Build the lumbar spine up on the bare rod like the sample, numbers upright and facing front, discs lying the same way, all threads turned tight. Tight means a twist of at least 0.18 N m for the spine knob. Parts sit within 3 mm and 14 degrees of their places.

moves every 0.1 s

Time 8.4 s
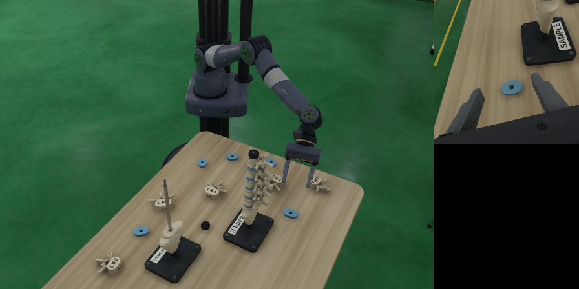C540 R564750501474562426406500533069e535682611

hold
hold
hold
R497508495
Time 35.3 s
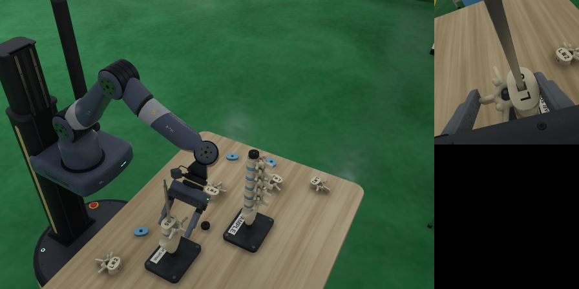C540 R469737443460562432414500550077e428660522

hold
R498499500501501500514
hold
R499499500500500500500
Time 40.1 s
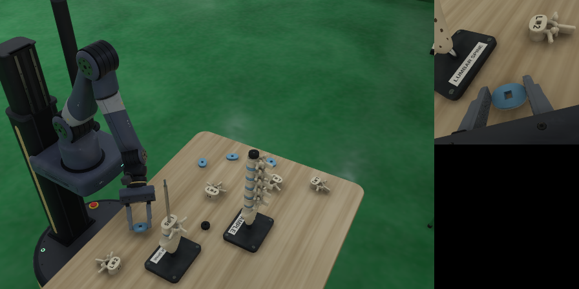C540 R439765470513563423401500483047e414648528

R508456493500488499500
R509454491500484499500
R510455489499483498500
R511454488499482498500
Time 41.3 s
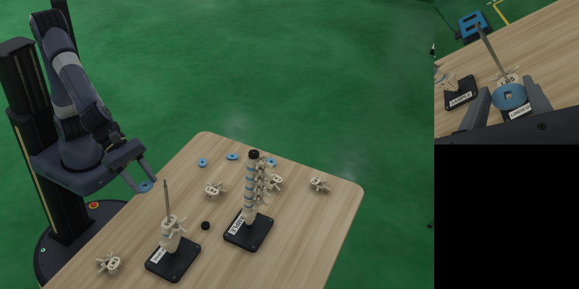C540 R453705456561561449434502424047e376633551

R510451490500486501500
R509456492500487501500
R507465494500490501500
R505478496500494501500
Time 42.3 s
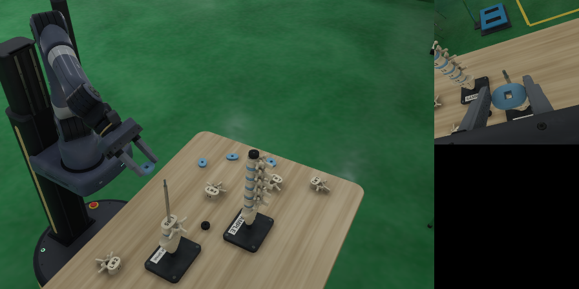C540 R457687452568562461450502414047e376633548

R501500501
hold
hold
hold
R511500493
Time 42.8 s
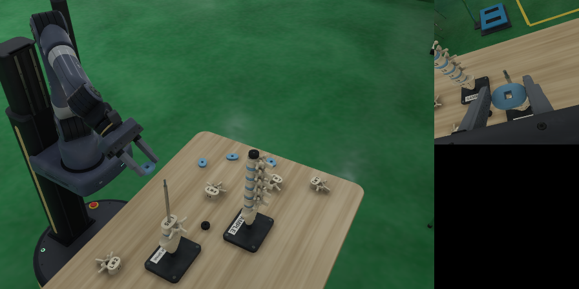C540 R457687453568562461450502414047e376633548

R523500487
R527503485
R522505487
R513508492
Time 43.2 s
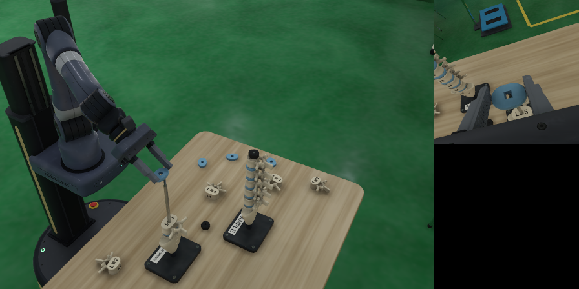C540 R468689447568563461450501414047e382635540

R504511498
R500515501
R499521501
R499529500
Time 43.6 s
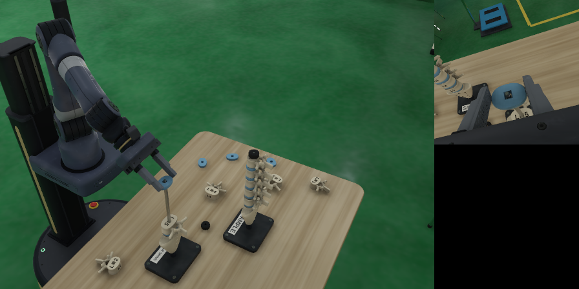C540 R469695446568562461450501414047e384635538

R499538500
R499545499
R499547499500501500500
R499548500
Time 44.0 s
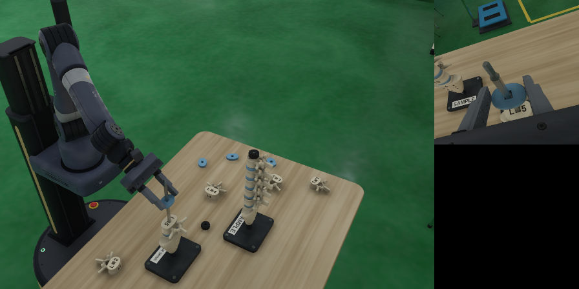C540 R469714447568562461449502414047e388637532

R498546500
R498536500
R499523499
R499510499
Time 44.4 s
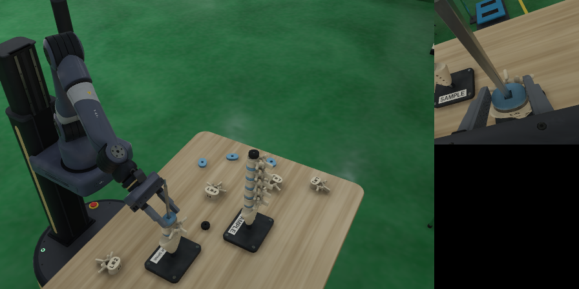C540 R469730447568562461449502414047e392640526

R499503499500500501500
hold
hold
R499499500500500500514
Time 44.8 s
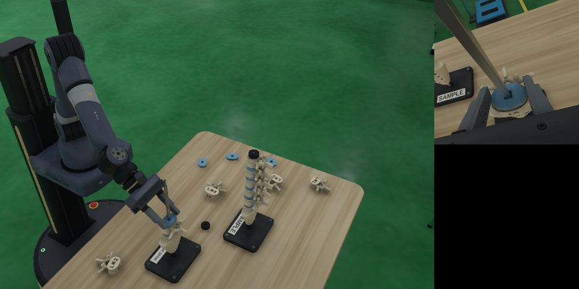C540 R469731447568563461449502414047e392640525

hold
R499499500
hold
hold
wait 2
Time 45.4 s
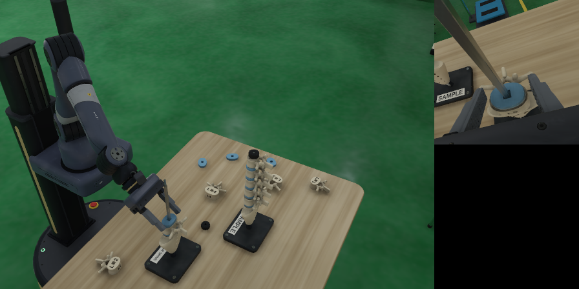C540 R468731447568563461449502414061e392640525

hold
R500498500
hold
R500499501
hold
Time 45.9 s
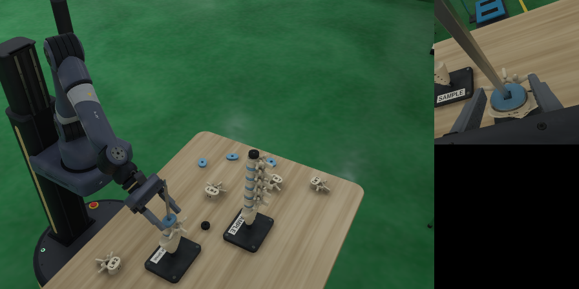C540 R468730447568563461449502414061e392640525

hold
R491492505
R483485511
R482484517500497500500
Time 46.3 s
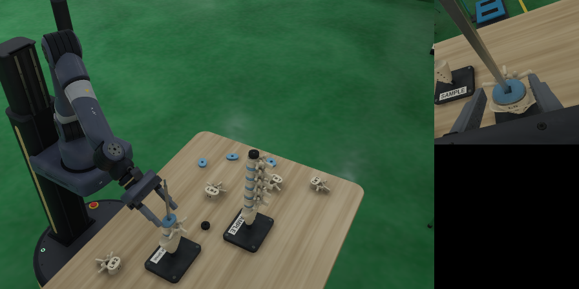C540 R465727449568563461449502414061e389638529

R487489520500492501500
R495495524500487501500
R501500527500483502500
R505504528500482502500
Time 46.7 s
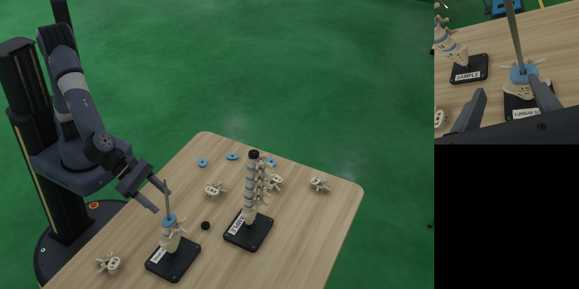C540 R462724459573564474466501406061e385636534

R507506528500482501512
R510508528500482500500
R511509527500482501500
R513512526500481501500
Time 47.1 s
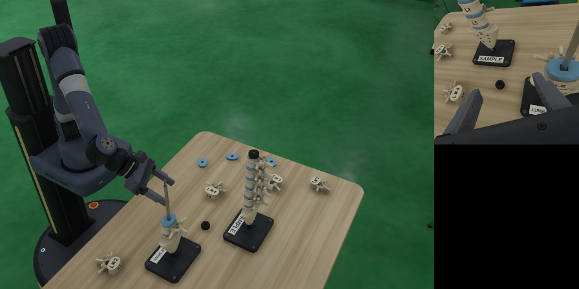C540 R466728472576565494492501400073e387637532

R514514526500481501500
R515517525500482501500
R516518524500482501500
R517518523501482501500
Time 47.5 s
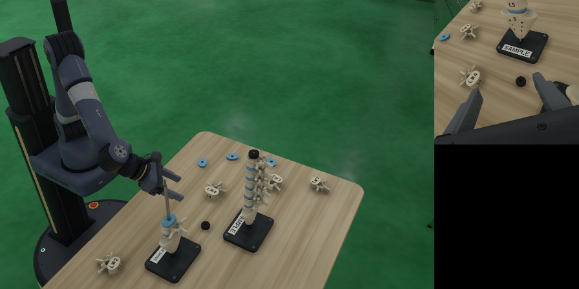C540 R473735483574566516520501402073e393640526

R516518523501482501500
R515518523501481500500
R515518523501482500500
R515518523501482500500
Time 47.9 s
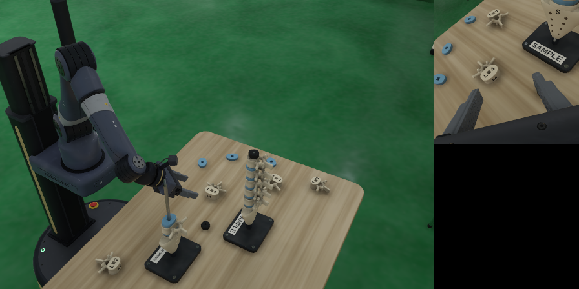C540 R480743493566566536546502411073e402646520

R515518522500482499500
R516519522500482499500
R516520523500482500500
R517521523500481500500
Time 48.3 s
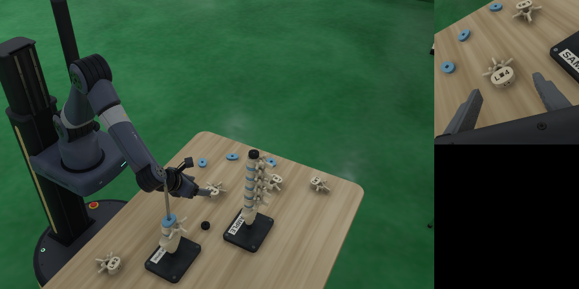C540 R487752503554565553569502428073e412653515

R516521521500482500500
R513517518500485500500
R508511513500489500500
R503505507
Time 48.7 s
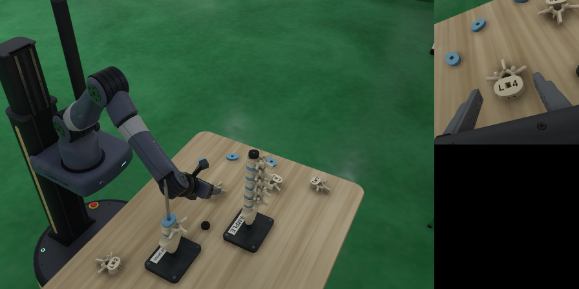C540 R493759510540565564584503445073e422661513

hold
R499499500500500500500
hold
R500501501
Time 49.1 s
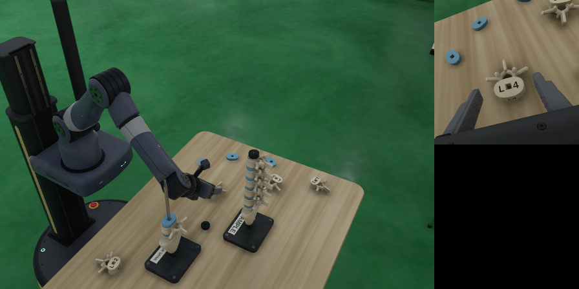C540 R493760511539565565584503446073e423662513

R501507504
R503515508
R504519509
R503519508
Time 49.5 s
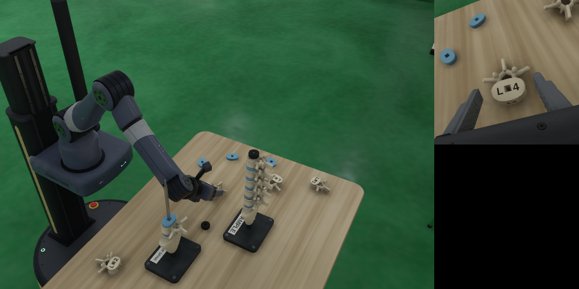C540 R494765514539565565584503446073e426664512

R503516506
R502514506
R501510504
R500506502
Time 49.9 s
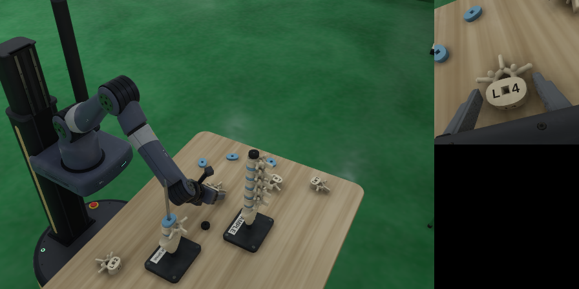C540 R495772516539565565584503446073e429668512

hold
hold
R499499500500500500472
hold
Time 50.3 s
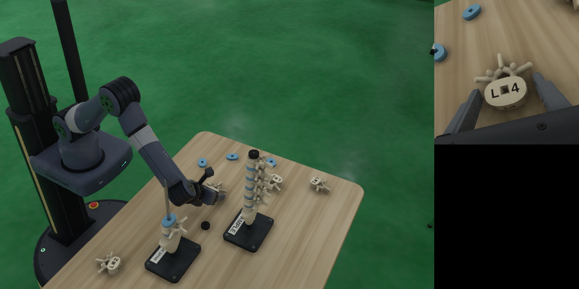C540 R495773516539565565584503446068e429668512

hold
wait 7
R499499500
hold
hold
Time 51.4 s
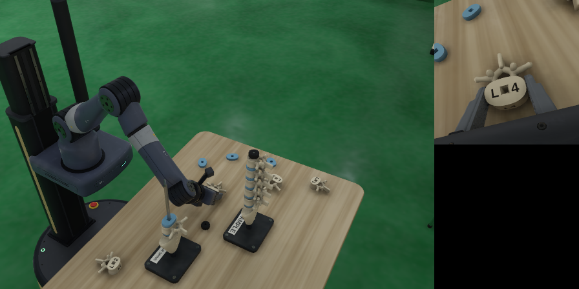C540 R495773516539565565584503446052e429668512

R498486500
R498472498500502500500
R494464492500508501500
R490463486500514501500
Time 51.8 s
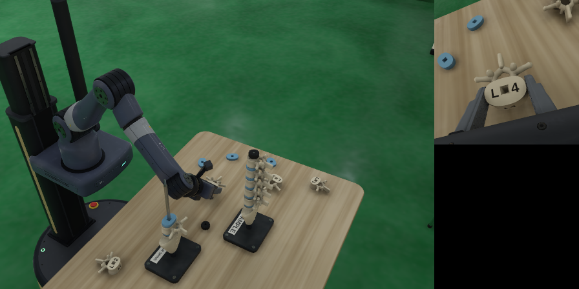C540 R495763514542566563581503442052e424662514

R487464483500517501500
R486466481501518502500
R484468480501518502500
R483468478500519501500
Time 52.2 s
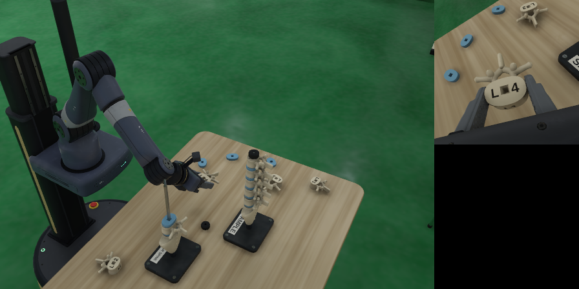C540 R489748506556567549563506422052e411650519

R482467478499519501500
R481465477499519501500
R481464476499519500500
R481464476499519500500
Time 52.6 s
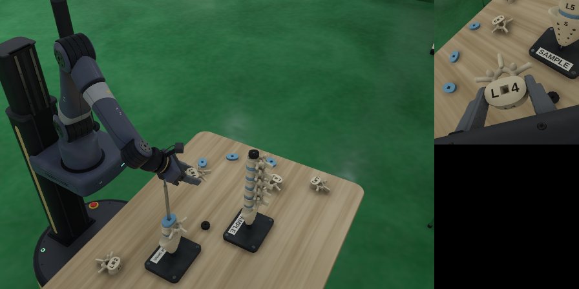C540 R481733496567568530537505407052e397641528

R480464476499519500500
R479465475499519500500
R478466475500519500500
R478467476500518500500
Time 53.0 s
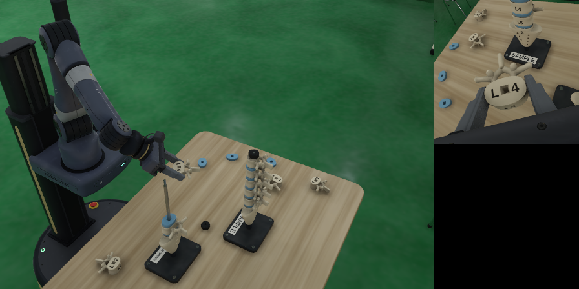C540 R472718485572569509509504401052e385635538

R477467476500519500500
R477468476499519500500
R476468476499519500500
R476467475499519499500
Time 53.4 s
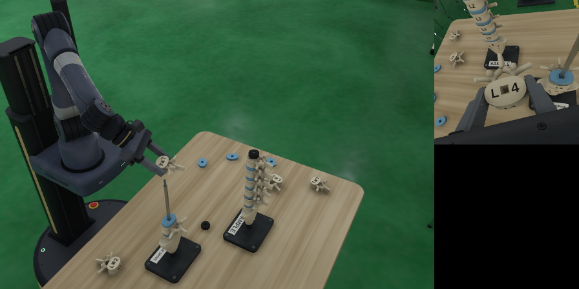C540 R462704474572569488480503402052e377633548

R476465474499519499500
R476466475499518499500
R480472480499516499500
R485480485499512499500
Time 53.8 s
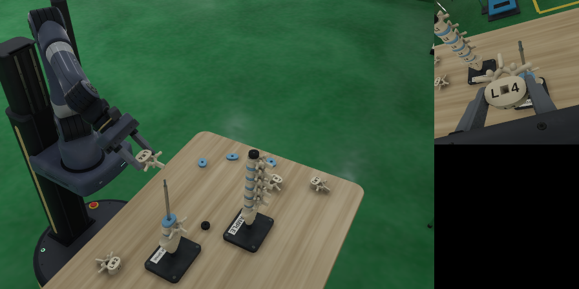C540 R453690463567567468455502411052e373633555

R492489492499507499500
R497496497
hold
hold
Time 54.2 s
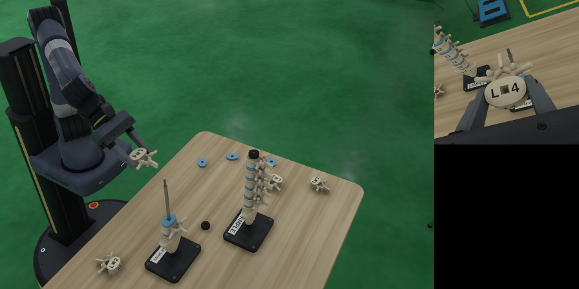C540 R451687461565567464450502414052e372633556

hold
hold
R500501500
hold
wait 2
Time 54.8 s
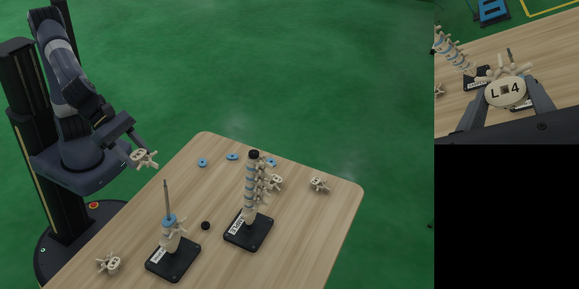C540 R451688461565567464450502414052e372633556

R510500492
R521500483
R529500477
R532500474500500500500
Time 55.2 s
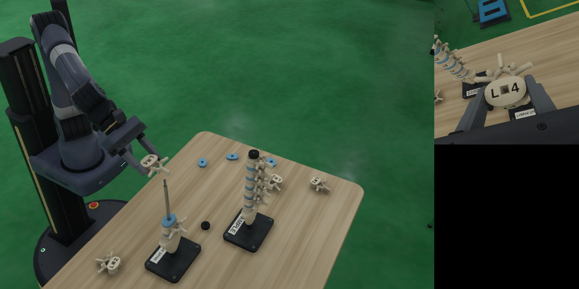C540 R460688453565567464450502413052e377633548

R529501476
R523503481
R512506490
R504511497
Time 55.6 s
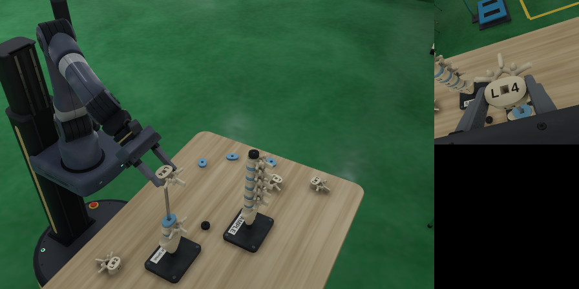C540 R469691447565567464450502413052e384635538

R499514501
R499519500
R499526500
R499534500
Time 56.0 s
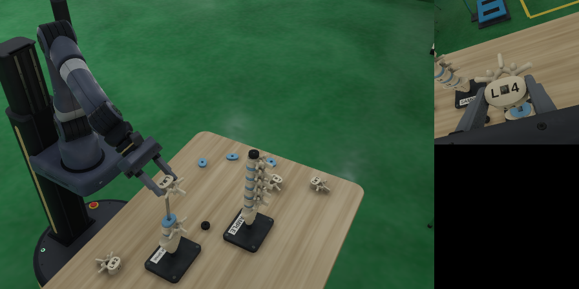C540 R469701447565567464450502413052e385636536

R499541500
R499546500
R499547500
R499545501
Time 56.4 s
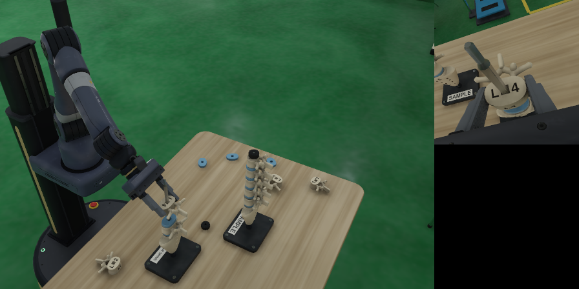C540 R468720447565567464450502413052e389638531

R499534501
R499521500
R499509500
hold
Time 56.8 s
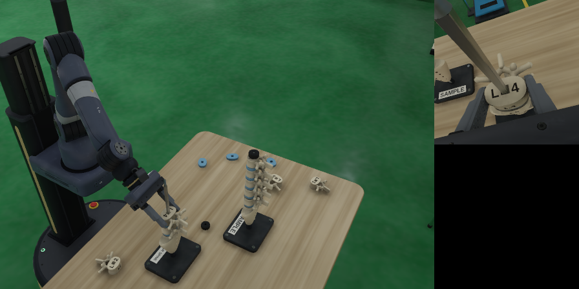C540 R468728447565567464450502413052e392640527

hold
R500501500500500500514
hold
hold
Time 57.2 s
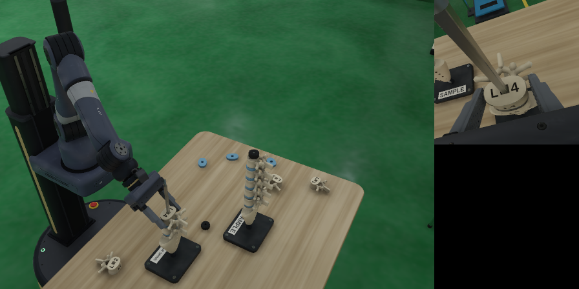C540 R468729447565567464450502413066e392640526

hold
R499499501
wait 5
R500498500
hold
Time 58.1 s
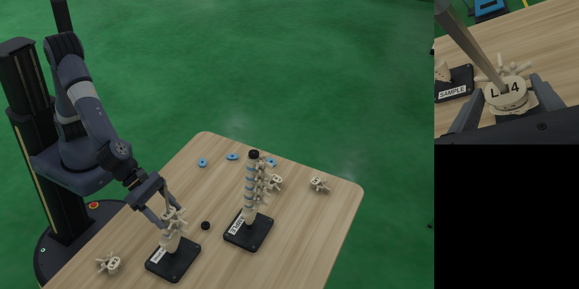C540 R468729447565567464450502413066e392640526

hold
hold
R491491505
R483483511
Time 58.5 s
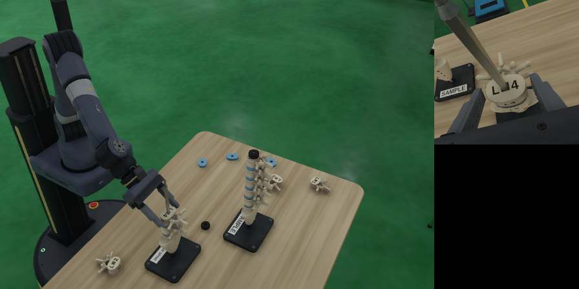C540 R466726448565567464450502413066e390639528

R484480519499498500500
R492482526498496500500
R505487537497493499500
R517495546497490498503
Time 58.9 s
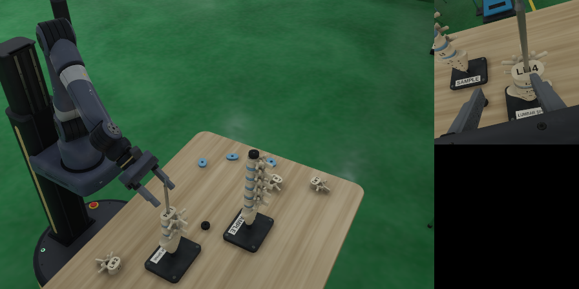C540 R465719462569565467457499410066e384635539

R526503547498489498500
R531509545500488498500
R533513542501488499500
R534516541502489499500
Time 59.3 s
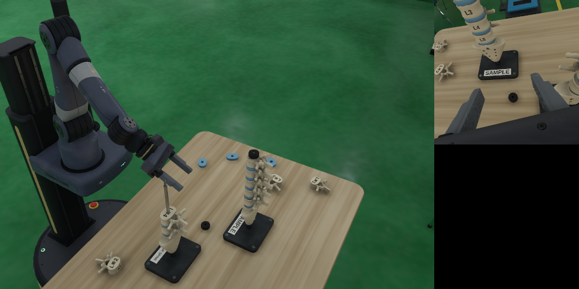C540 R479724481575563479473500404069e386635542

R535517539502490499500
R536518538502490499500
R536518537502490499500
R536519537502490499500
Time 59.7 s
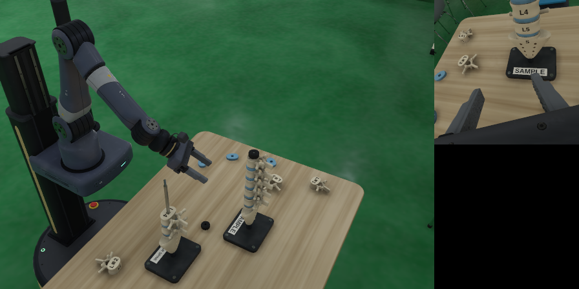C540 R494732498578563492488503401069e395637539

R535518536501491499500
R535518537501491499500
R534518537501491499500
R534519537500492498500
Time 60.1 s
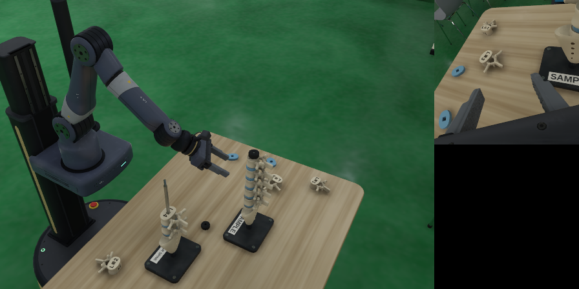C540 R510740515579562503501504400069e408642538

R534519537500492498500
R534518538500492498500
R533517538500492498500
R533518538500492498500
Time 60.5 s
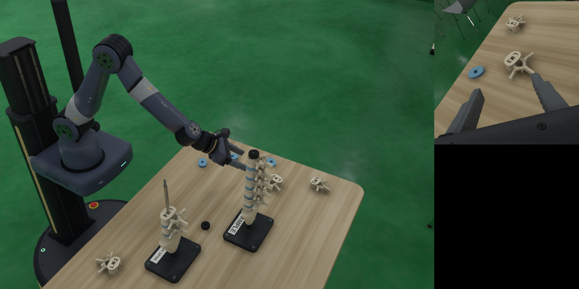C540 R525749532579560512513503401069e422649540

R533519537500492498500
R533519536500492497500
R533519536501493497500
R532518535501493497500
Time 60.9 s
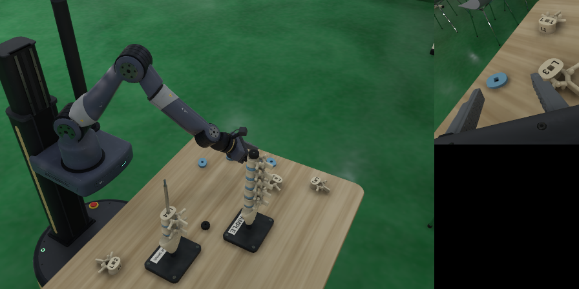C540 R540758548579557521524503403069e436659544

R526515529500494496500
R519511522500496497500
R510505512500498498500
hold
